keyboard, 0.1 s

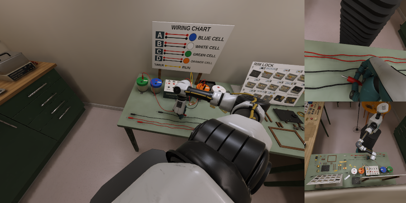R 225 627 392, 39 92 7, -53 28 -80, 0, tips 17 36 105, 19 56 107, 7 45 63, -10 43 56, -22 42 50. Base. Head -38 50. Camera 657, 0 77 64, 100 0 0

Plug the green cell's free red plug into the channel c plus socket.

> a2 r6 w19 i7 e3 l2
